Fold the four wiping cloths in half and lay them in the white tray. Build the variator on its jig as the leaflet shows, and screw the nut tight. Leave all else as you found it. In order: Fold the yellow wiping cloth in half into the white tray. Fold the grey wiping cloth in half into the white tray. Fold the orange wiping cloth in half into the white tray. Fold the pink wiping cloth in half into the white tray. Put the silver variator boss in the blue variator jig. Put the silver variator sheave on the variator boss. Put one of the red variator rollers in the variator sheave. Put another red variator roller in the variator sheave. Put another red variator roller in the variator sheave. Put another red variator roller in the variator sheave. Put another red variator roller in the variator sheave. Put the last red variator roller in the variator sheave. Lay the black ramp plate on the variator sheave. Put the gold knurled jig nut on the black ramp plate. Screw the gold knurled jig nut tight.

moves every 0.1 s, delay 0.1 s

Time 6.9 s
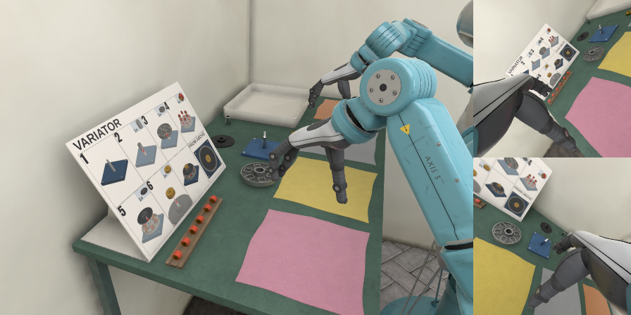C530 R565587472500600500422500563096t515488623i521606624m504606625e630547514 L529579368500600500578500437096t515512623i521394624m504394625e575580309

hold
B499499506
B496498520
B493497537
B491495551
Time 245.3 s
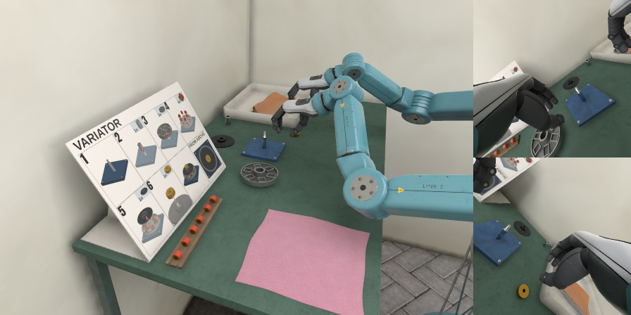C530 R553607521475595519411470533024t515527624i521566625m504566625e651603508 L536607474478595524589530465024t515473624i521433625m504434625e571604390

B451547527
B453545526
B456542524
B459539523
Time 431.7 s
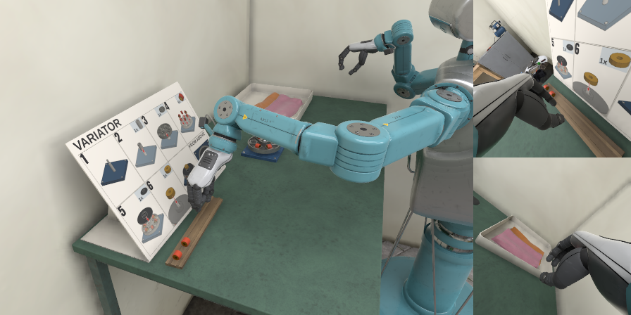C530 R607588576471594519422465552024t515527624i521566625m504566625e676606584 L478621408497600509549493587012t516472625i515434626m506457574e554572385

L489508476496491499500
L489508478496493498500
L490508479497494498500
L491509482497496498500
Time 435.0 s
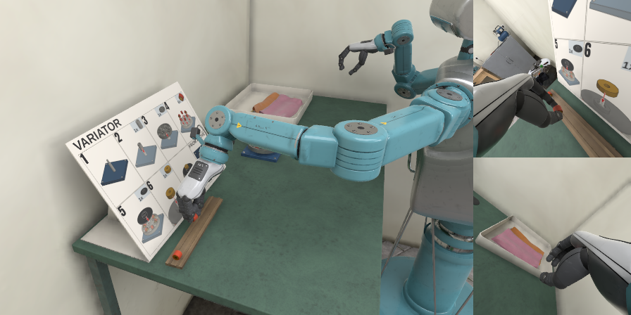C530 R607588576471594519422465552024t515527624i521566625m504566625e677606584 L474622402497600506555497584002t515466624i516442626m506456565e554572385

L507496521500517500500
L507496521500517500500
L507497520499516500500
L507497520499516500500
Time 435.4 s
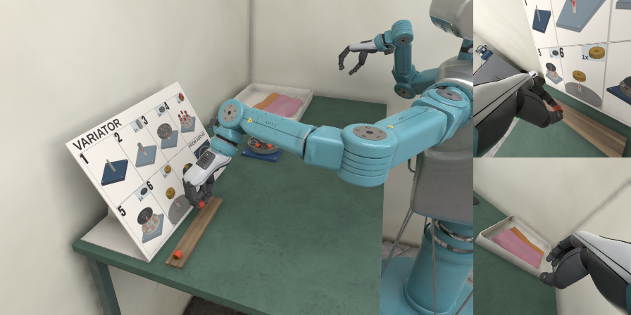C530 R607588576471594519422465552024t515527624i521566625m504566625e677606584 L477621411498600506574498568002t515466624i516442626m506455563e556573382

L507497520499517500500
L508497520499517500500
L507497520499517500500
L507498520499517499500
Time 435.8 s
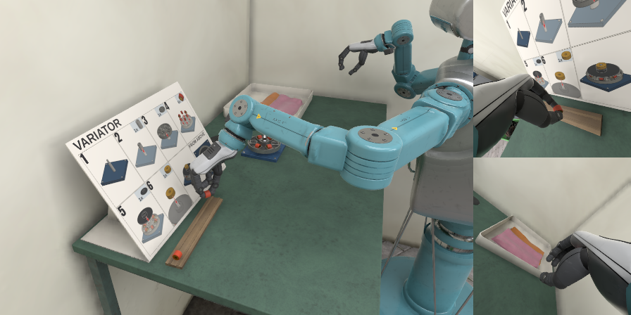C530 R607588576471594519422465552024t515527624i521566625m504566625e677606584 L481619420499600504588499548002t515466624i516442626m506455563e558573380

L507498520499517499500
L507498520499517500500
L507498520499517500500
L507499520499517500500
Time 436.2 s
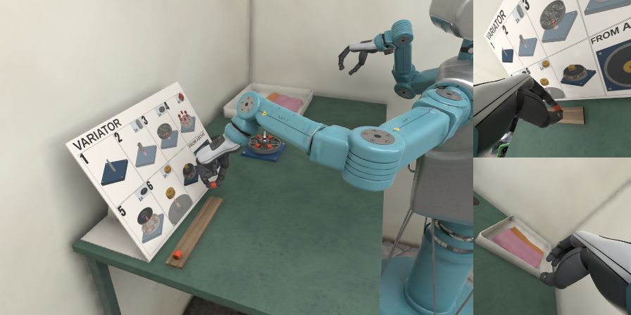C530 R607588576471594519422465552024t515527624i521566625m504566625e677606584 L484618428500600502597500524002t515466624i516442626m506455563e558573379

L507499521499517500500
L508499521500517500500
L508499521500517500500
L508500521500517500500
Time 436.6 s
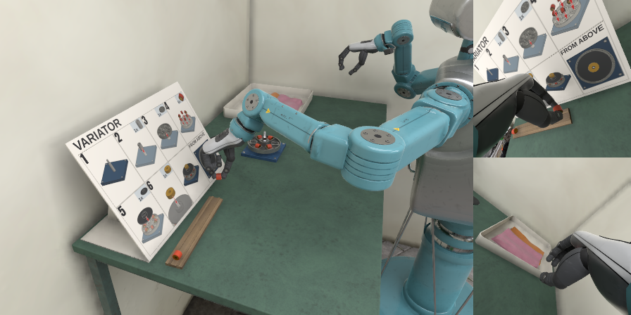C530 R607588576471594519422465552024t515527624i521566625m504566625e677606584 L487618437500600501600500499002t515466624i516442626m506455563e558573379

L507500522500517500500
L507500522500517500500
L508500522500517500500
L508500522500518500500
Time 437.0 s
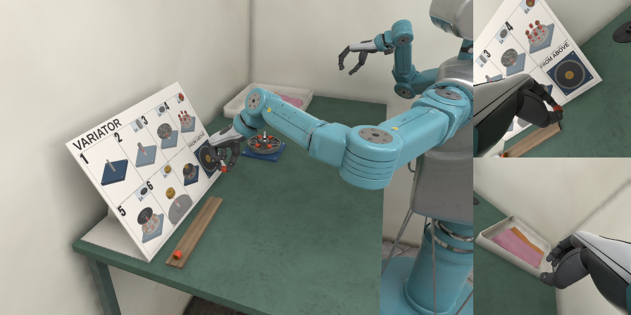C530 R607588576471594519422465552024t515527624i521566625m504566625e677606584 L491618446500600500596500473002t515466624i516442626m506455563e557573380

L508500523500518500500
L508500523500518500500
L509500523501518500500
Re500500501 L509500523501519499500e494495507
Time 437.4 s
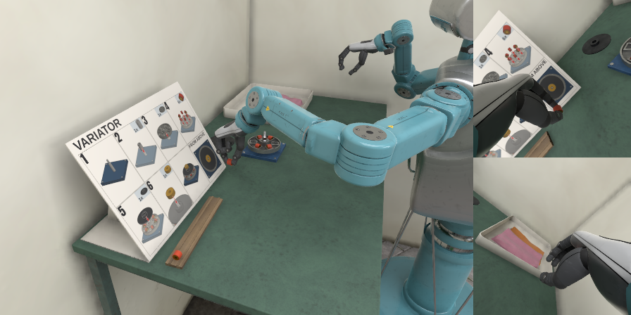C530 R607588576471594519422465552024t515527624i521566625m504566625e677606584 L494618456500600499586500449002t515466624i516442626m506455563e555572383

L508500523500519499500
L507499523500518500500
L509501523500518500500
L509500524501518500500
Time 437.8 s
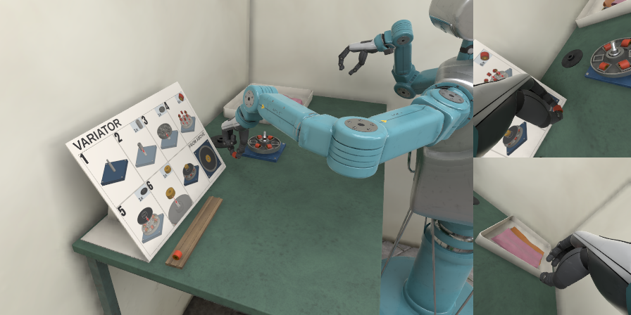C530 R607588576471594519422465552024t515527624i521566625m504566625e677606584 L498618466500600500569500427002t515466624i516442626m506455563e553571387

L509500523500517500500
L508500523500517500500
L508500523500517500500
L508501523500516500500e490494518
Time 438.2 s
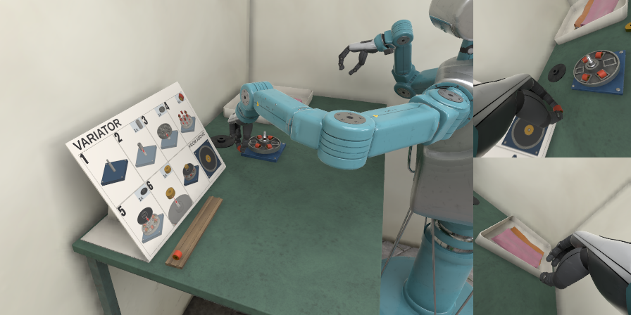C530 R607588576471594519422465552024t515527624i521566625m504566625e677606584 L502618476500600500547500412002t515466624i516442626m506455563e549570392

L508501523501516500500
L508500523501516500500
L508501522500515500500
L508500522500514500500
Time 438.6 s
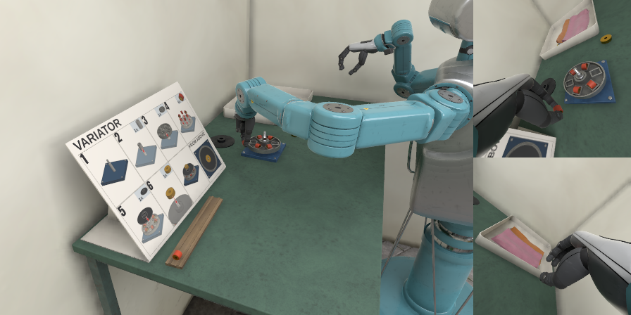C530 R607588576471594519422465552024t515527624i521566625m504566625e676606584 L506618486500600500525500403002t515466624i516442626m506455563e545568400

L508501522500513500500
L508501522500513500500
L508502523500513500500
L509503524500513500500
